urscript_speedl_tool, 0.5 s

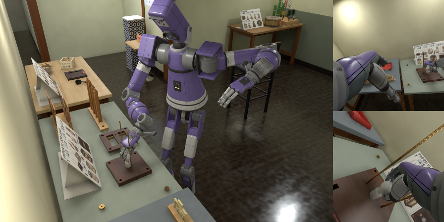R -236 993 1194, -30 95 -4, -55 -21 -81, 34, tips 14 22 124, 24 71 125, 6 71 125, -10 40 63. L 270 605 1110, -41 91 6, 66 26 70, 96, tips 15 12 123, 21 -106 124, 4 -106 125, -13 -107 122. Base. Camera 1095, -1 51 86, 100 2 0

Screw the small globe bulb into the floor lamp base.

speedl(in_tool([0.001, 0.000, 0.001, 0.24, -0.22, 1.00]), a=5) # right
rq_move(160) # right
set_thumb([-0.003, -0.032, 0.006]) # right
set_index([0.001, 0.016, 0.002]) # right
set_middle([0.000, 0.018, 0.004]) # right
set_ring([0.000, 0.000, 0.003]) # right
speedl(in_tool([0.000, 0.000, 0.000, 0.00, 0.00, 0.00]), a=5) # left
rq_move(0) # left
set_thumb([0.000, 0.000, 0.000]) # left
set_index([0.000, 0.000, 0.000]) # left
set_middle([0.000, 0.000, 0.000]) # left
set_ring([0.000, 0.000, 0.000]) # left
set_base([0.000, 0.000, 0.000])
